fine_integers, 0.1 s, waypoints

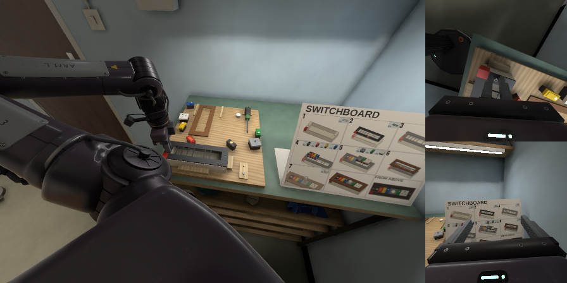R 496 -158 1146, 87 49 -7, 50 -86 11, 110. L 199 456 940, 0 0 -100, 55 84 0, 14. Base. Head 50 47. Camera 103 62 1364, 43 53 -73, 77 -64 0
49580,-15804,114600,-20154,-6494,-19296,11000,19911,45630,94001,-8935,-30108,9,1366,0,0,0,8810,8200

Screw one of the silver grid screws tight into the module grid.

49576,-15742,114598,-20143,-6494,-19303,11000,19896,45672,93887,-1163,-31378,26,1369,12,-25,-7,8766,8201
